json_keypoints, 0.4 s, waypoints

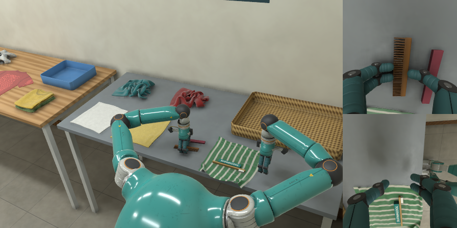R 487 -195 82, 1 0 -100, -100 0 -1, 45, tips 0 -32 146, 12 30 147, -12 30 147. L 528 231 1, 1 1 -100, 98 20 1, 25, tips 0 23 129, 12 -19 131, -12 -19 130. Base. Camera -627 -489 1153, 68 47 -56, 50 -86 -10
{"right": {"points": [486.5, -195.4, 201.6, 519.6, -194.6, 81.8, 454.8, -195.0, 81.4], "thumb": [0.0, -31.7, 145.7], "index": [11.5, 30.4, 146.6], "middle": [-11.5, 30.1, 146.9]}, "left": {"points": [527.1, 230.4, 121.4, 549.8, 235.7, 1.6, 505.7, 226.7, 1.3], "thumb": [0.0, 22.8, 128.9], "index": [11.5, -19.3, 130.5], "middle": [-11.5, -19.4, 130.4]}, "base": [0.0, 0.0, 0.000]}

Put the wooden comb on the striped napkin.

{"right": {"points": [486.5, -195.4, 201.7, 519.1, -194.6, 81.9, 455.2, -195.0, 81.5], "thumb": [0.0, -31.9, 145.7], "index": [11.5, 30.6, 146.6], "middle": [-11.5, 29.5, 146.9]}, "left": {"points": [527.3, 231.4, 138.6, 542.9, 234.1, 18.7, 512.6, 228.1, 18.6], "thumb": [0.0, 20.1, 128.0], "index": [11.5, -17.8, 129.2], "middle": [-11.5, -17.2, 129.4]}, "base": [0.1, 0.3, 0.000]}
